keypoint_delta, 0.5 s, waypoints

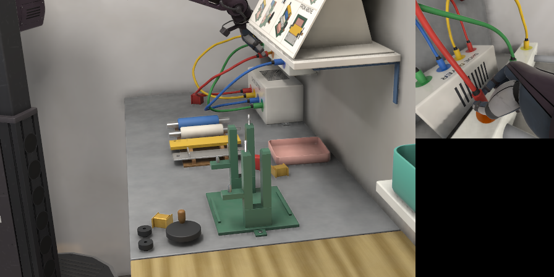R 146 419 1919, 61 79 -9, -17 23 96, 5, tips 15 27 104, 13 52 105, 6 38 52, -9 36 47, -18 35 43. Base. Camera 1447, -2 34 94, 100 5 0

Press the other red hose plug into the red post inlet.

R501499497497501505499499495t499516494i503482493m500499501r500500500l501499501 B500500499
